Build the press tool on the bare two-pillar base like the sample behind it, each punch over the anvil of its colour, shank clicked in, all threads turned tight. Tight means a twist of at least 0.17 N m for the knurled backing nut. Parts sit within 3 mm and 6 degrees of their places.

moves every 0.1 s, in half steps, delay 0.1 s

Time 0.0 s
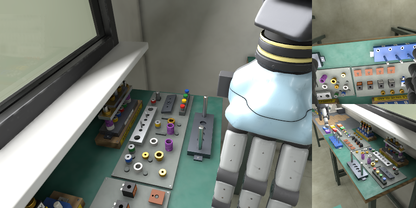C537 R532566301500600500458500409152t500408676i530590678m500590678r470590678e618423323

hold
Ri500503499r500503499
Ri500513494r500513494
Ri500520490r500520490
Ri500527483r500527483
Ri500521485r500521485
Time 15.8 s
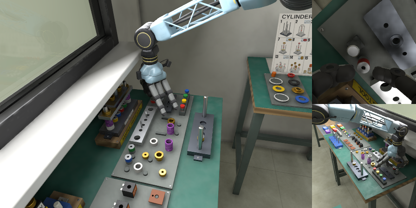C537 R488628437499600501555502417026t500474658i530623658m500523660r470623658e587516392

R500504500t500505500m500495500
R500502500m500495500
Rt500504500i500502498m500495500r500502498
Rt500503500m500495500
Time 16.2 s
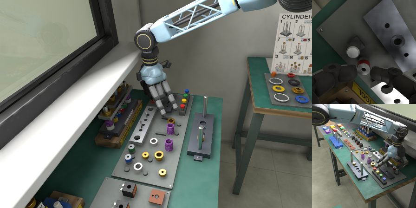C537 R488629437499600501555502417018t500478658i530622659m500519660r470623659e587517391

Rt500503500m500495500
Rt500500499m500497499
Rt500503497i500500499m500493496r500500499
R501498498t500506495i500496503m500488492r500496503
R501490498t500508495i500493505m500487492r500493505
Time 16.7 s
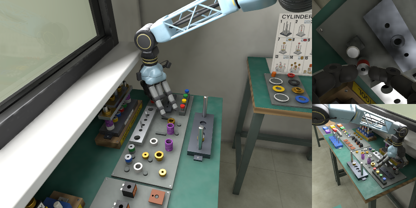C537 R488629437499600501556502417015t500478658i530619662m500517661r470620662e587517391

R507478492500502500500t500510495i500494505m500486492r500494505
R515470476500506500500i500496503r500496503
R532468458500510500500r500498501
R548466444500508500500i500498501
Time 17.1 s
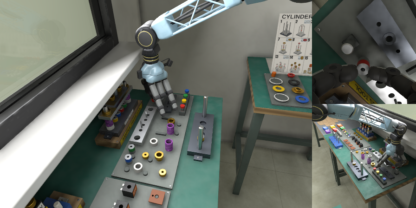C537 R490625434499600502553502415015t500478659i530610669m500517660r470610669e588512392

R565470435r500498501
R574474427500498500500i500498501r500495503
R582482420498494499500i500496502r500494503e550402500
R588488414498492499500i500495503m500486493e549412497
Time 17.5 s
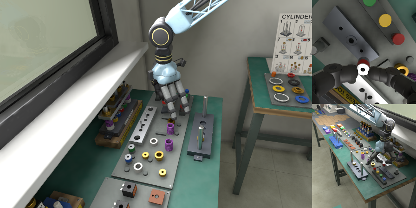C537 R503620421498600503552503414015t500478659i530607670m500517660r470606671e596490392

R592496415498490499500i500495503r500496502e543422492
R590504415498488499500i500495502r500495502
R584508421499488497500
R579514427497490496500i500497501r500495502
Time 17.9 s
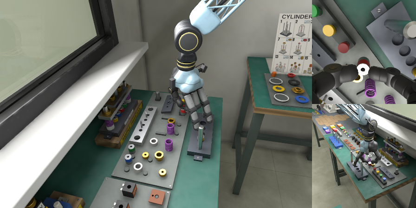C537 R521619403498600502558503418015t500479659i530600674m500517661r470599674e605473390

R566516438497490496500i500495502r500496502
R553518449498492499500
R534514466
R518510485
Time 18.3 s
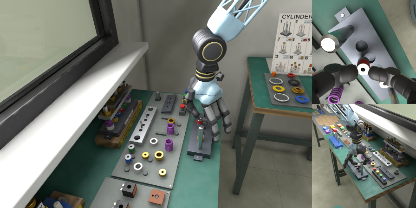C537 R533623392498600502563503422015t500479659i530596676m500517661r470595676e608465386

R504506497
hold
R500500500
hold
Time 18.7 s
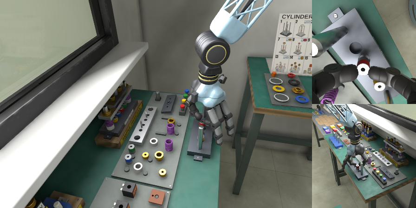C537 R534624391498600502563502422015t500479659i530595676m500517661r470594677e608465386

hold
Rt500511494m500483491r500501499
R500502500t500513492m500479487
R503504499t500514492
R503508499t500515492m500478487
R500510500499498502500
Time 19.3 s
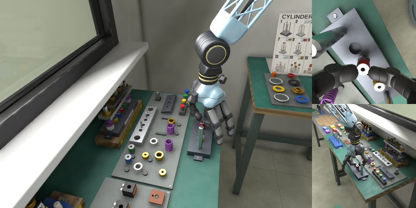C537 R534624391499600502563502422015t500479659i530595676m500517661r470595676e607465386

R500512500
R500512500
R501510498
R501512498
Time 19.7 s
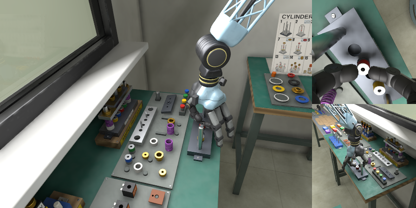C537 R535627391498600501563502423014t500479659i530595676m500517661r470595676e607466387

R503516499
R503518499
R501520498
R501520498
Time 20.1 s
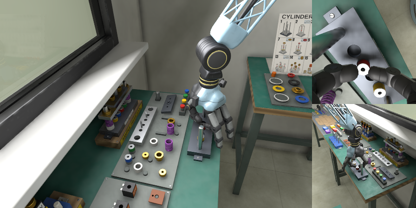C537 R535628391497600501563503423015t500479659i530595676m500517660r470595676e606467387

R502522501
R502528501
R503532499
R499500502500500500500
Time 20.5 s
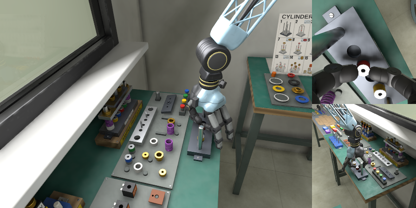C537 R534629391497600502563503423015t500479658i530595676m500518659r470595676e606468387

R500500500
hold
hold
hold
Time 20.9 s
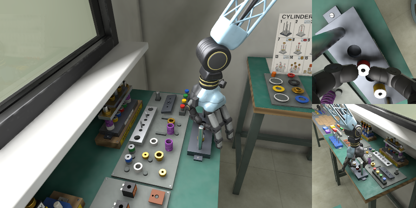C537 R534628391497600502563503423015t500479659i530595676m500517660r470595676e606467387

hold
R503500499499500497500
R503496499
hold
hold
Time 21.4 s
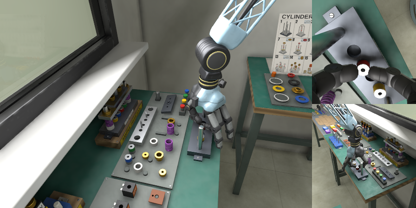C537 R534628391498600501563502423014t500479659i530595676m500517661r470595676e606467387

hold
R500500500500486500500
R500502500502470501500
R500502500501460503500m500478486r500499501
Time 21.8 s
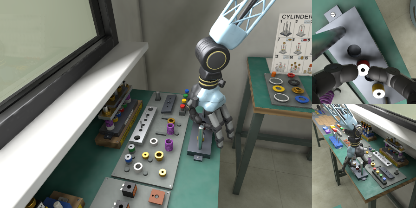C537 R535628391498600501568502426014t500479659i530595676m500516661r470595676e606467387

R501502503499458502500
R501502503498458499500
R501502503500460500500t500514491
R500502500500460500500
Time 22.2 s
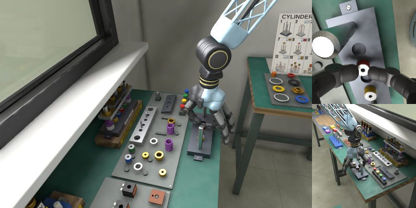C537 R535628391497600501586503449013t500480659i530595676m500516660r470594677e609469391

R500502500500460500500
R500502500500458500500
R502502501500460500500
R500502500500470500500
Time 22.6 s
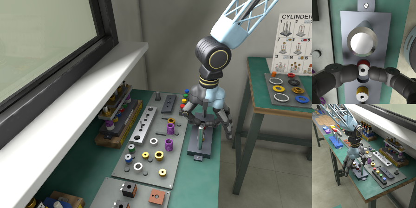C537 R535628391497600500597503475013t500480659i530595676m500516660r470594677e612472395

R499502502500480500500
R500502500500486500500
R500502500500486500500
R500502500500486500500
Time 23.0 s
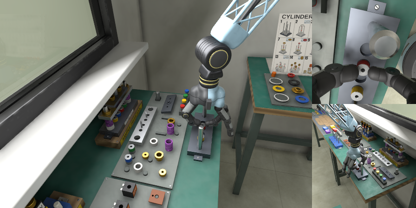C537 R535628391497600500599503489013t500480659i530595676m500516660r470594677e614473397

R500502500500486500500
R503502499500478500500e512518520
R503502499500468500500e527532538
R502502501500470500500e532542545
